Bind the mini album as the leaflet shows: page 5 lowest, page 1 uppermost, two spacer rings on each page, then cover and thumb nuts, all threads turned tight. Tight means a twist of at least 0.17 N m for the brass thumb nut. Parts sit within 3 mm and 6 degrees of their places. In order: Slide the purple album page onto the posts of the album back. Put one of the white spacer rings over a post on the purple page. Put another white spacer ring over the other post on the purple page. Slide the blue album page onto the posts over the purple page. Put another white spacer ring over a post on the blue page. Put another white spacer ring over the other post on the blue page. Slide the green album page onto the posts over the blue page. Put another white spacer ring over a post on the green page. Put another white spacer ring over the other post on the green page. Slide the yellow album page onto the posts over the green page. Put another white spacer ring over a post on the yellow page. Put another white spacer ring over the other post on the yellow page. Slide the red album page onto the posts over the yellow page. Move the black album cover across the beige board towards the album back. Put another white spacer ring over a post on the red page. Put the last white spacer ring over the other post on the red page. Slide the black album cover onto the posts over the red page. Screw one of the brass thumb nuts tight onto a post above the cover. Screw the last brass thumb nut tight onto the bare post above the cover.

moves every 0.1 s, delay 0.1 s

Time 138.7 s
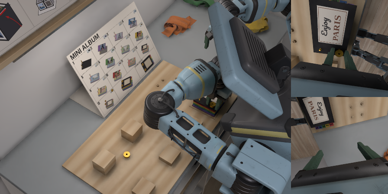C549 R572767543500600501418500557110e645721569 L564789491500600500585500447031e507731439

L500499500501441499500e501495500
L500500500501441499500
L500500500501442500500e501493500
L500501500501442500500
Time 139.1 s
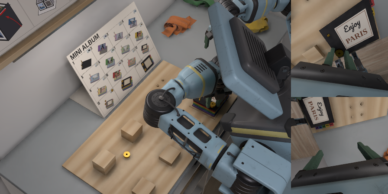C549 R572767543500600501418500557110e645721569 L564789491500600500595500532031e507729439

L500500500501441500500
Re501500500 L500500500501441499500e500494499
L499499500502442500500
L499499500501442500500
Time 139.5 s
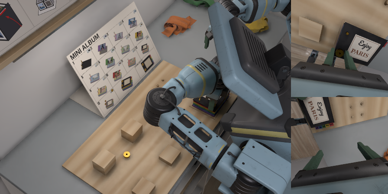C549 R572767543500600501418500557110e645721569 L564789491500600500534500594031e508727439

L500500500501450500483e501496501
L500501500500491500500
L501500499499535500500
L501500499499555500500e499505500
